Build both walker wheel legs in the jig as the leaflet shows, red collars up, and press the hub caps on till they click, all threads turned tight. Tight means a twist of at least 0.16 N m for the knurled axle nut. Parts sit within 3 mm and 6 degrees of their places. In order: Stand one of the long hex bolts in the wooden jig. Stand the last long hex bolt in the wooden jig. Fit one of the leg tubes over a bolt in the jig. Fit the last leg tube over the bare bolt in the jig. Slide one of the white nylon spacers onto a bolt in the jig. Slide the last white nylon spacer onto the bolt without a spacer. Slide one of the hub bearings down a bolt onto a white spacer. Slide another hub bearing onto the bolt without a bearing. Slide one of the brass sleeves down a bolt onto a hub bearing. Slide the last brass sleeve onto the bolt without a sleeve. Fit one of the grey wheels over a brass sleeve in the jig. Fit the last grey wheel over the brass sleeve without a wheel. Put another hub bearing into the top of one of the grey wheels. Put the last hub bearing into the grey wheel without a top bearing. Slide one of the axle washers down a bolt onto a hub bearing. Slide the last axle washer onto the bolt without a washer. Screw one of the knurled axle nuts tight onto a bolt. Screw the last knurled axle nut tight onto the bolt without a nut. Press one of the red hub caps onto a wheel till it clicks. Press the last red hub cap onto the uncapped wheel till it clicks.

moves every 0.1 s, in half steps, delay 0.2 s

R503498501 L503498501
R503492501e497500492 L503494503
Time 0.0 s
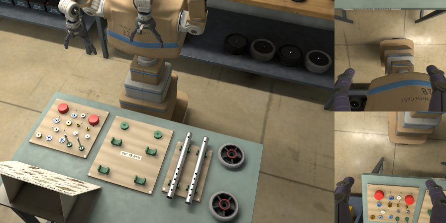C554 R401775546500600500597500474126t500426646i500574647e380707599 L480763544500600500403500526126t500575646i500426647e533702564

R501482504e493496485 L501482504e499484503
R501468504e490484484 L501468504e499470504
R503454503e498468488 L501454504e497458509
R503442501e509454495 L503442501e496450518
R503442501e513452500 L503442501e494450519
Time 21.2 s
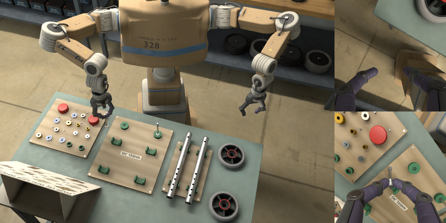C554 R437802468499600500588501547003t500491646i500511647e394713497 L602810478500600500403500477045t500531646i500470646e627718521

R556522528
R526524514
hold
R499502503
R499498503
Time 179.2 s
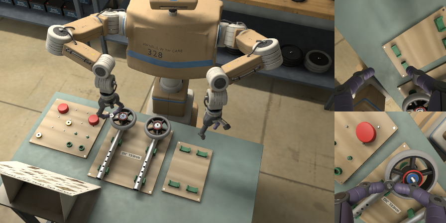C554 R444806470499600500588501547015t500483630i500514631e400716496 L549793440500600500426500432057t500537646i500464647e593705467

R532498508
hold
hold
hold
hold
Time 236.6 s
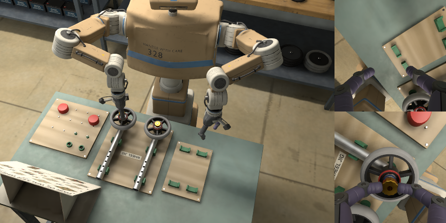C554 R453810475500600500478500597021t500481630i500518631e408716491 L549793440500600500426500432057t500537646i500464647e594705467

R501502502500520500500
R501498502500554500500
R501498502500586500500
R501498502500604500500
R501498502500608500500e501508497
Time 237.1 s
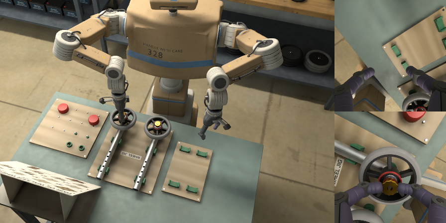C554 R453812475500600500495500600021t500481630i500518631e408718491 L549793440500600500426500432057t500537646i500464647e594705467

R501498502500608500500
R501498502500610500500e504500499
R500498500500610500500e506492500
R500498500500610500500
R500498500500608500500
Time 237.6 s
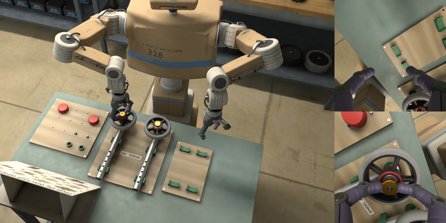C554 R453812475500600500578500563021t500481630i500518631e407720490 L549793440500600500426500432057t500537646i500464647e594705467

R498498501500608500500e501508497
R499498503500610500500
R501498502500608500500e508490499
R501498502500610500500
R498498501500610500500
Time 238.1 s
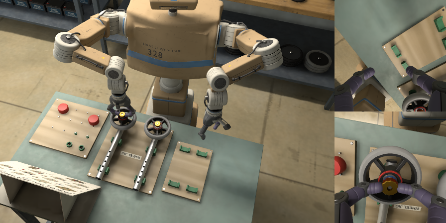C554 R453812474500600500596500472021t500481630i500518631e407720490 L549793440500600500426500432057t500537646i500464647e594705467

R499498503500610500500e497508499
R499498503500600500500
R501498502500566500500
Rt500517490i500472481
hold
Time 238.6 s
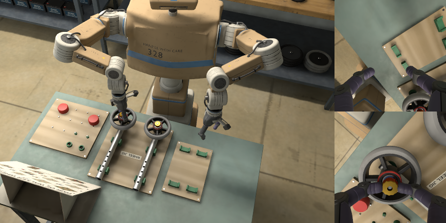C554 R453812474500600500533500406021t500481630i500518631e408720490 L549793440500600500426500432057t500537646i500464647e594705467

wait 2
Rt500513492i500478486
R499498503498496501500t500505498i500492496
R499498503498484501500t500499500i500501500
R501498502500464500500t500497500i500503500
R501498504500432500500t500494500i500505500
